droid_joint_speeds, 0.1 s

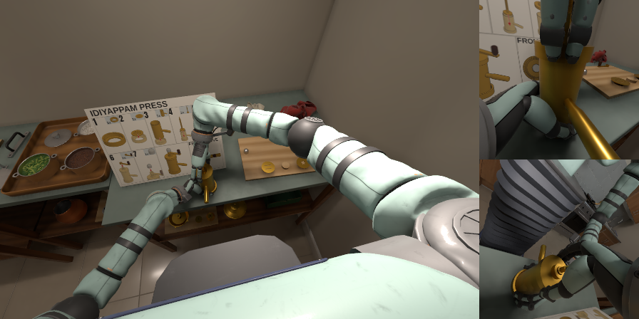R joints 65 14 -63 60 133 -104 -64, 409 33 128, 2 2 -100, -85 53 0, 58, tips 13 3 104, 20 74 105, 5 75 105. L joints 9 19 -33 88 63 -34 31, 406 24 16, -8 -77 -63, -99 12 -1, 53, tips 14 -8 105, 21 -70 105, 6 -78 105. Torso joints 363. Base. Head -13 54. Camera 76 -14 662, 55 -13 -83, -22 -98 1

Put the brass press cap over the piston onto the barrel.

[0.00, 0.00, 0.00, 0.00, 0.00, 0.00, 0.00, 0.46, 0.000, 0.000, 0.000, 0.000, 0.000, 0.000, 0.000, 0.000, 0.000, 0.00, 0.00, 0.00, 0.00, 0.00, 0.00, 0.00, 0.52, 0.000, 0.000, 0.000, 0.000, 0.000, 0.000, 0.000, 0.000, 0.000, 0.000, 0.000, 0.000, 0.00, 0.00, 0.00]
